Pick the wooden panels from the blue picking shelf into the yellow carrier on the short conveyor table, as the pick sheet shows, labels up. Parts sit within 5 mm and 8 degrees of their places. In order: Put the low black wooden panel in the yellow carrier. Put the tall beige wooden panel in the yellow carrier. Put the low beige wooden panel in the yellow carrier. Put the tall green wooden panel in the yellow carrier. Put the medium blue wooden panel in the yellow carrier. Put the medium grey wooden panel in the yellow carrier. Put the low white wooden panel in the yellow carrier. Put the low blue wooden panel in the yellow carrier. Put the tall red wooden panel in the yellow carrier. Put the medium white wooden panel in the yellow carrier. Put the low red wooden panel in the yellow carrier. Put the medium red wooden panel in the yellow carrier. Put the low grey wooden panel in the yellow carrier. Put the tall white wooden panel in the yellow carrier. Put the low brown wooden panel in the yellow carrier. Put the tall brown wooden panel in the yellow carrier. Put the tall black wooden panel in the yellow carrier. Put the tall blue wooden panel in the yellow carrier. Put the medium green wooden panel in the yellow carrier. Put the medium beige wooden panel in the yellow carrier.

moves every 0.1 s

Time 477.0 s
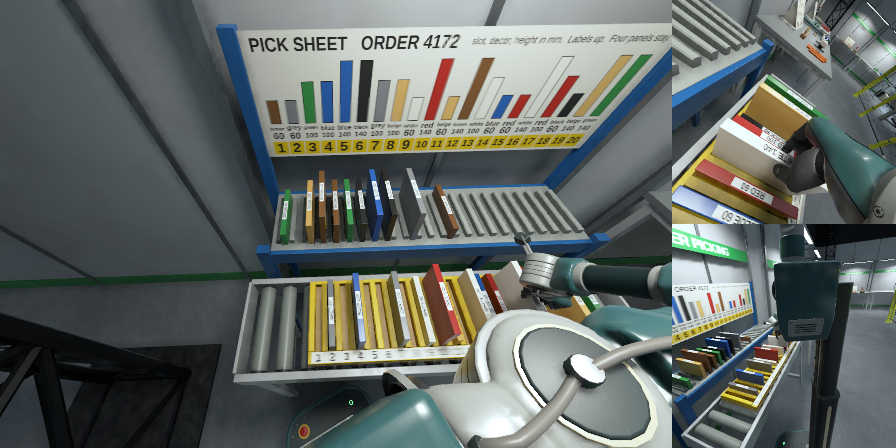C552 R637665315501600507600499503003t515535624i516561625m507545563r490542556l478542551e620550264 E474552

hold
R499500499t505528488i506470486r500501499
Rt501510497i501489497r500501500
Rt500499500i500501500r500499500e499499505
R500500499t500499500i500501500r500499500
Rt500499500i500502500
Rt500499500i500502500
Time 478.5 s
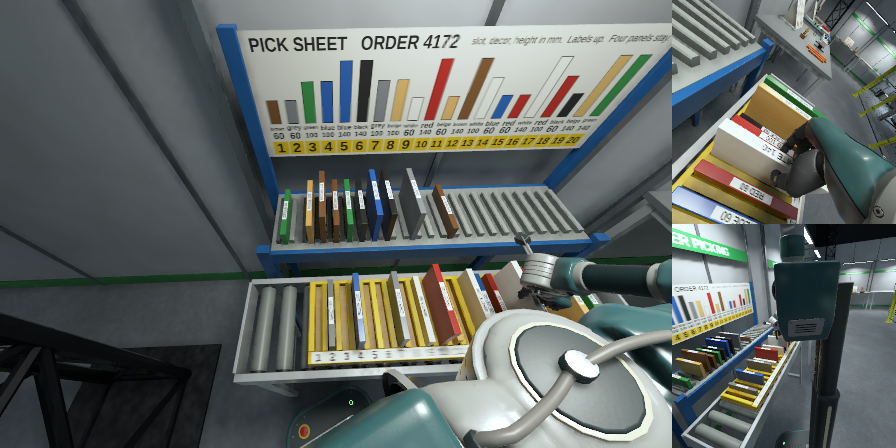C552 R638665315501600507600499503014t515526624i515568626m506543572r490540565l478540558e620549265 E474552

R497473502501500500500e500484492
R490469514e501488490
R483471528503500501500m500501501
R475479540504500501500
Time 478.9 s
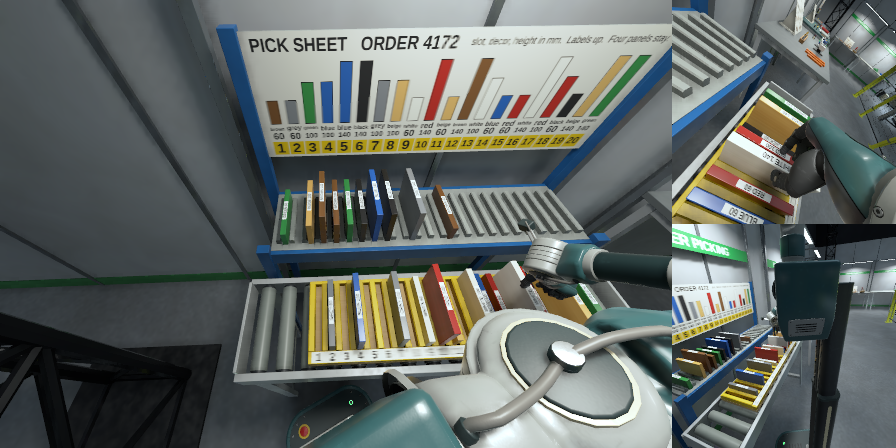C551 R634654321500600509600499503014t515526624i515567626m506543574r490540566l478539559e620545262 E474552

R472485546504500501500
R471487549504499501500
R472488548504499501500e495513525
R471488546504500500500e493514528
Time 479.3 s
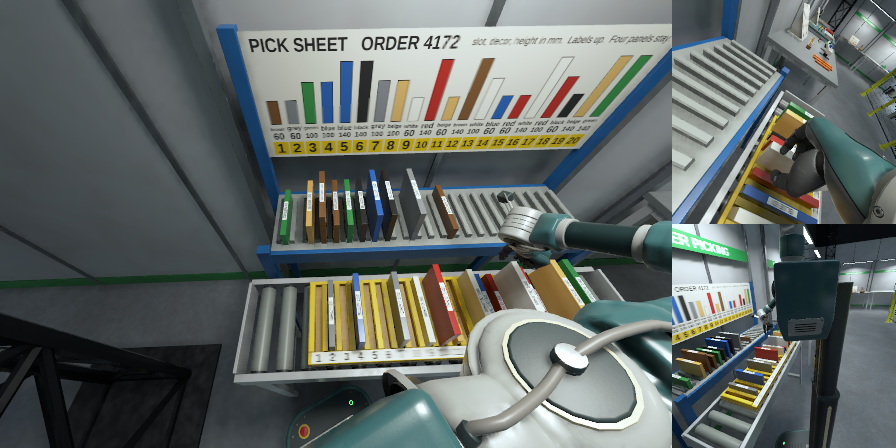C552 R623649339499599514600501504015t515526624i515567626m506544574r490540566l478539559e619548270 E474552

R471488546504500500500e491514531
R471490547
R472493548502500500500
R471495549
